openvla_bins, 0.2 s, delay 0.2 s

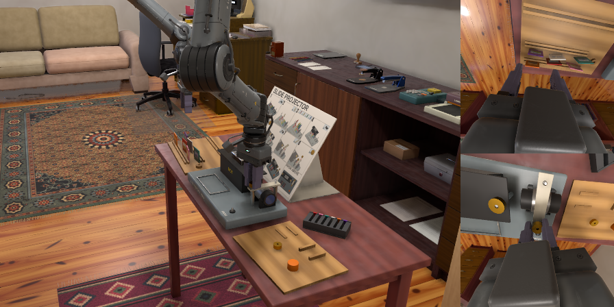R 66 85 1359, -1 92 39, 67 30 -68, 21. L -173 -181 1834, -1 92 39, 29 37 -88, 59. Base. Camera 718, 1 -92 -39

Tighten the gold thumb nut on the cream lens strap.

128 128 128 127 203 161 1 128 128 128 128 128 128 161 128 128 128
